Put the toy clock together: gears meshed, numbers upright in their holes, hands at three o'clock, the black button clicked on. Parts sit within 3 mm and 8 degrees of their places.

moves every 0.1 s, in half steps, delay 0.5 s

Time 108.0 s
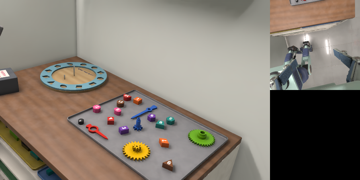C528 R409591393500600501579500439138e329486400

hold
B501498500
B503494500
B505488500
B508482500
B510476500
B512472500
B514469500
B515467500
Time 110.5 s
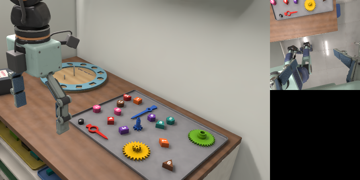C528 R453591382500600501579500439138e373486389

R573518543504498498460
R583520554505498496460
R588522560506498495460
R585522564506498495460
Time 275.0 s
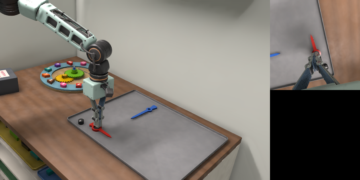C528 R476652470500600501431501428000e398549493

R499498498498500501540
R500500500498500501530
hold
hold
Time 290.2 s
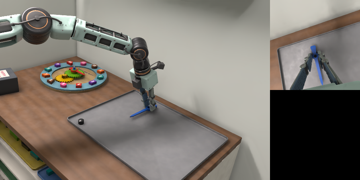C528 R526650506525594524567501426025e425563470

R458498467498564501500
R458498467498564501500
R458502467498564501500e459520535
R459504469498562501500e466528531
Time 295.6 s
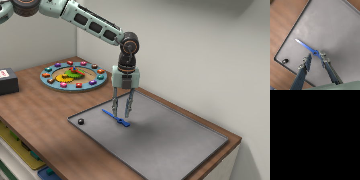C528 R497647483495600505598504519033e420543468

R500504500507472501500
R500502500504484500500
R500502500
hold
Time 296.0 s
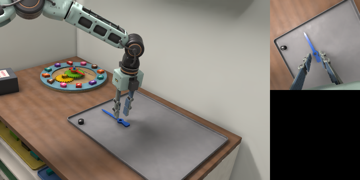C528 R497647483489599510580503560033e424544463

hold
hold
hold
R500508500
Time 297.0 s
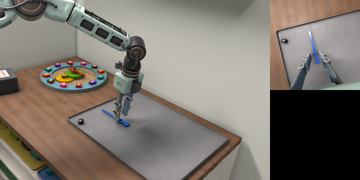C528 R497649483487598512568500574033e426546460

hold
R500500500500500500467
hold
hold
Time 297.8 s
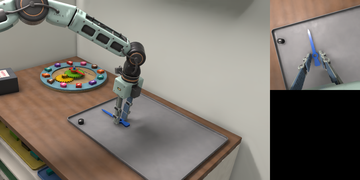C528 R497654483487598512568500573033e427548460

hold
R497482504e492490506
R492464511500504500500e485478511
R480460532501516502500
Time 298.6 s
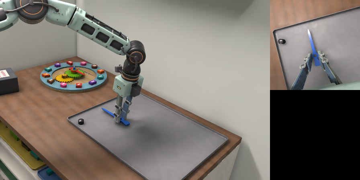C528 R497651484487598512568500573025e427548461

R451480574503536505500e454476535
R451482574503534505500
R450482577504534503500
R450482577504534503500
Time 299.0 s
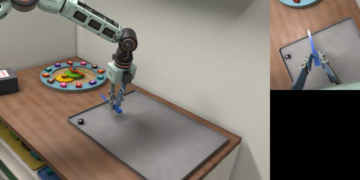C528 R489644496488598515582501558025e420540466

R449484575504536503500
R451484574504536503500
R449484575505534502500e446484530
R449486575505534502500
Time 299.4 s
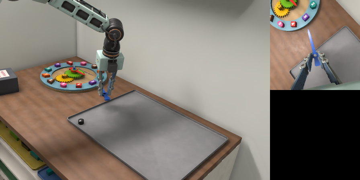C528 R477639512490597520594503534025e410534473

R449488575504536503500
R451488574503536501500
R449488575504534500500
R449488575504534500500
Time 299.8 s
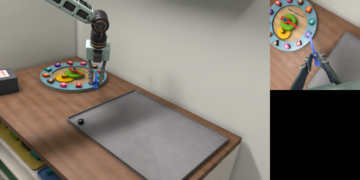C528 R466635529494597525600504507025e399529479

R451490574504536500500e439508531
R449494575504536500500
R448494578506534499500
R452496571504532498500
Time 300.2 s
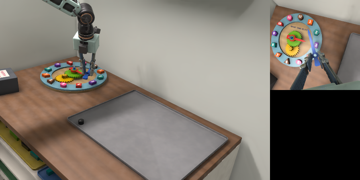C528 R454633545500596528598506479025e387527485

R457498564504530498500
R464506550504524498500
R476508533504516498500
R489506519503508501500
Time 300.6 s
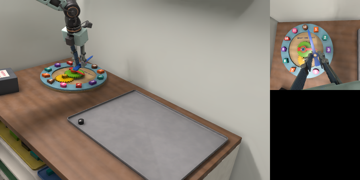C528 R443631562508595530589507454025e375528491

hold
hold
hold
R499514498
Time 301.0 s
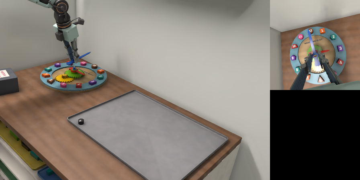C528 R434631574515594530578507437025e364533497

R501528497
R502534499
R500532500
R500522500e495516509
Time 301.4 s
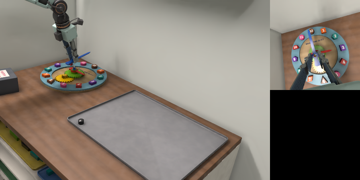C528 R433632576515594530576508436025e363534498

R500512500e494512507
R500506504e500508504
R503502507498500501500e504512505
R503502507488500503500e513528509
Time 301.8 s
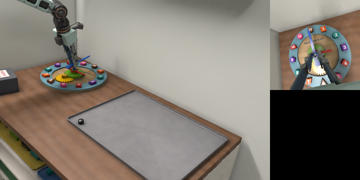C528 R433637576515594530576508436025e364536498

R503502507480500505500
R503504505481500507500
R502508504485500505500
R502508499492500502500
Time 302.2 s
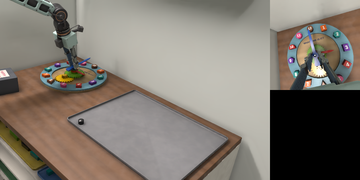C528 R434640576515594529576508436025e364539500

R499508498
R499504498500500500500
hold
hold
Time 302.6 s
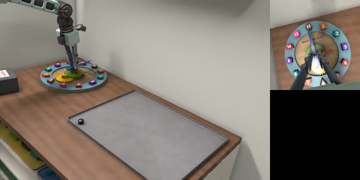C528 R434641577511598516576502435025e368547502

hold
R500500500500500500510
R500500500500500500508
hold
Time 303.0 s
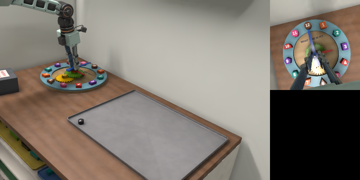C528 R434642577511598514576501435025e370550503

hold
R500496500
R500480500
R500466496
R507464468
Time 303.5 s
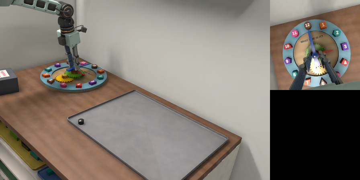C528 R434642577511598514576501435033e370550503

R516472435
R520482411
R522494401e487440473
R523500399498498501500e494450474
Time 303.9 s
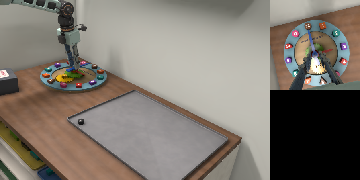C528 R434639577511598514576501435033e370549503

R524504396e502454472
R525506398e509456472
R525508398e513462472
R525508398
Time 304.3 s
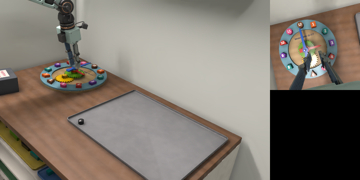C528 R437634562511598515576501435033e367537498

R523510399
R523512399498498501500
R525512398
R526512399e528480471
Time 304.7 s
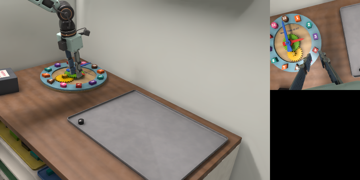C528 R444635536511598515577501436033e368524490

R524514400
R522516401
R524518400
R522520406498498501500
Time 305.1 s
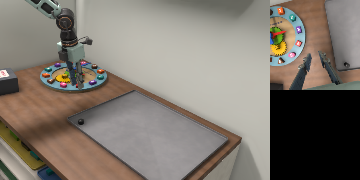C528 R449637516511598514577501436033e372518484

R520522415
R515522438e530504484
R511520457499500498500e521506492
R505512478
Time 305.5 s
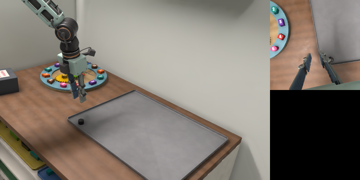C528 R455641491511598514577501436033e383513475

hold
R500500500
hold
R500502500
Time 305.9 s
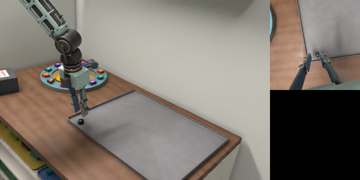C528 R459645478510598514578501437033e389512470

R500510500
R501522502
R501528502
R501528502
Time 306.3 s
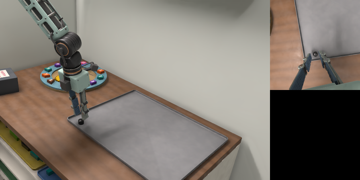C528 R459646476511598514578500437033e391513470

R500520500
R500510500
hold
hold
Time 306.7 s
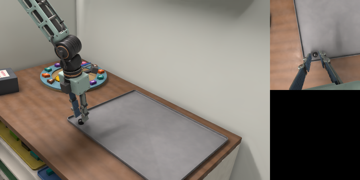C528 R459649476511598513578500437033e392514470

R500500500500500500467
hold
hold
hold
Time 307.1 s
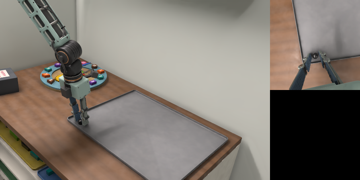C528 R459653476511598513578500437033e395516471

hold
hold
hold
hold
R499484507
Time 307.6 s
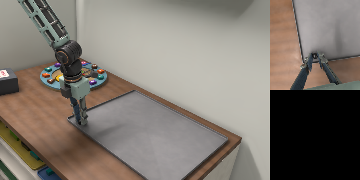C528 R459653476511598513578500437021e395516471

R495468518
R489464543
R483466568
R481468586
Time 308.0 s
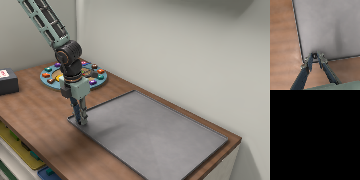C528 R459653476511598513578500437020e395516471

R479470596e449508537
R476476595e454512537
R475478598e458514533
R476478600e462516531
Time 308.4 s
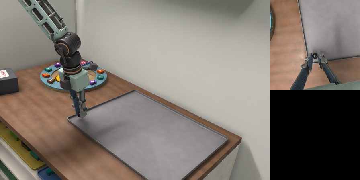C528 R457647483511598514578500437020e390514472

R477480597e468520531
R478480599e472522529
R476482600e474526530
R476482600e478528528
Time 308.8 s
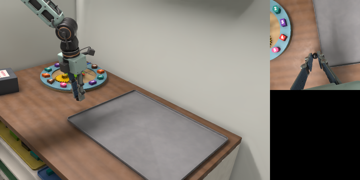C528 R452641504511599513578500437020e379515479

R476484600e482532528
R476486600e487536528
R477486601e491540528
R478488599e498544528
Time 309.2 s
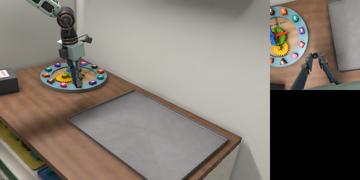C528 R447636526511599513578500437020e371520486

R476490600
R478494594
R480496585
R486504564
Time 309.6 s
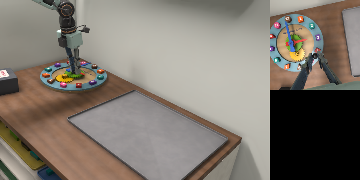C528 R441633548511599513578500437020e367527493

R490508545
R495506522
R499502507
hold
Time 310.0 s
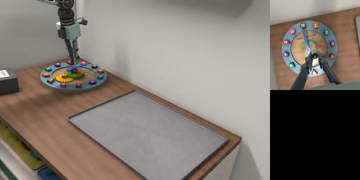C528 R435631569510599513578500437020e367538499

hold
hold
R500514500
R502526499
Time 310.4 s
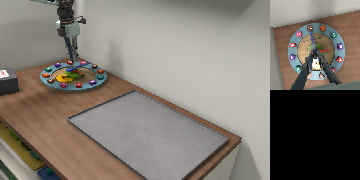C528 R433632577510599514578500437020e370546502

R502524499
R500514500
R500510500
R500510500
R500512500
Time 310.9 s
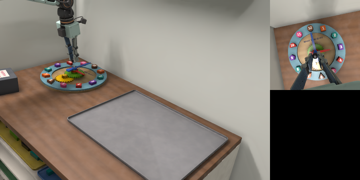C528 R433633577510598514578501437020e370546502

R500512500
hold
R500502500
hold
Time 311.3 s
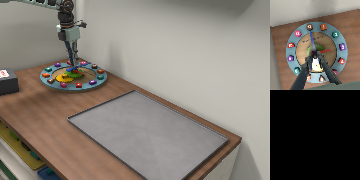C528 R434637577510598514578501437020e371548502

hold
hold
hold
R499506498
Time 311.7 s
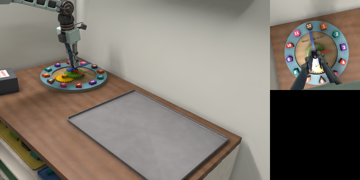C528 R434639577510598514578501437020e371549502

R499510498
R499514498
R499518498
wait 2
R499510498
R499502498
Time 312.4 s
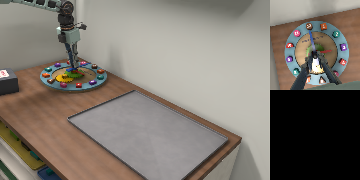C528 R434639577511598514578501437020e371548502

R499498498
R499494498
hold
hold
R499494498500500500510
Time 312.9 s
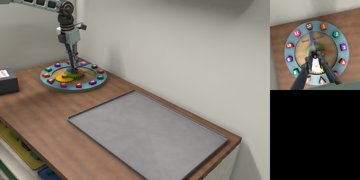C528 R434639577510598514578501437020e371548502

R499494498500500500509
hold
hold
R500490500
